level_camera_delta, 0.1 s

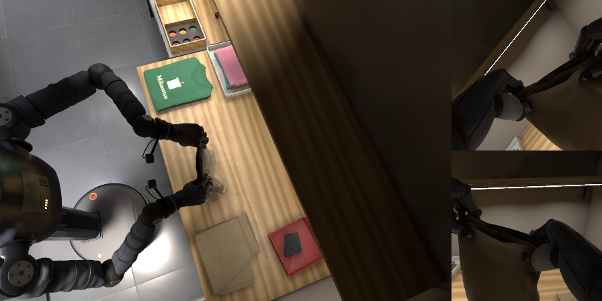R -12 974 216, 39 60 70, 88 -46 -9, 0, tips 13 44 122, 22 57 125, 3 58 126, -12 51 121, -27 53 109. L -24 928 328, 44 89 8, -89 43 15, 0, tips 18 -43 123, 20 -58 126, 3 -52 124, -13 -49 122, -27 -51 109. Base. Camera 2136, 7 95 32, 100 -7 0

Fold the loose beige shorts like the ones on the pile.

R483509502500500499500t507534479i497477489m501487494r500500500l500500500 L482509504500500500500t503464478i499527487m501509495r500500500l500499500 B500500500
